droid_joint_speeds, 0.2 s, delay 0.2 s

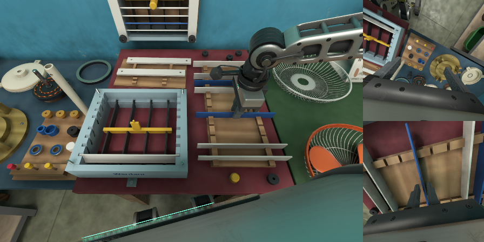R joints 98 61 -118 123 -98 71 -14, 352 -245 40, 0 -1 -100, 97 -23 0, 18. L joints 105 77 -76 114 -74 114 -139, 340 350 276, 0 0 -100, 0 100 0, 110. Torso joints 361. Base. Head -13 57. Camera 108 -16 440, 52 -12 -84, -23 -97 0

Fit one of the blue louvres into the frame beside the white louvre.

[-0.01, 0.00, 0.00, -0.01, -0.01, -0.01, 0.00, 1.00, 0.00, 0.00, 0.00, 0.00, 0.00, 0.00, 0.00, 0.00, 0.000, 0.000, 0.000, 0.00, 0.00, 0.00]
